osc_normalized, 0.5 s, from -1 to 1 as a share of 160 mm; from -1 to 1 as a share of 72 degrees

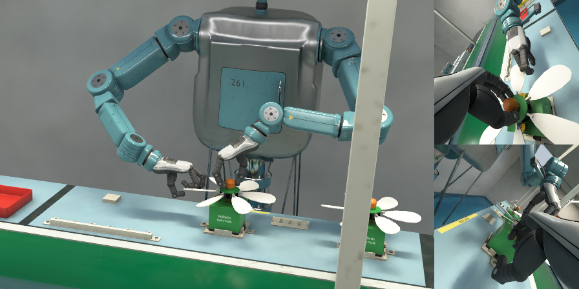R 343 -119 78, -2 44 -90, -4 90 44, 22, tips 16 21 107, 17 73 107, 7 43 74. L 370 -2 144, 0 1 -100, -54 84 0, 28, tips 15 -26 124, 24 -68 125, 7 -68 125. Base. Camera 2046 339 810, -93 -21 -31, -24 97 5

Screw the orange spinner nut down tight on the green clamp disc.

[0.000, 0.000, 0.000, 0.000, 0.000, 0.000, 0.54, 0.000, 0.000, 0.000, 0.000, 0.000, 0.000, 0.000, 0.000, 0.000, 0.001, -0.003, 0.002, -0.001, 0.002, 0.776, 0.42, 0.000, 0.000, 0.000, 0.000, 0.000, 0.000, 0.000, 0.000, 0.000, 0.000, 0.000, 0.000]
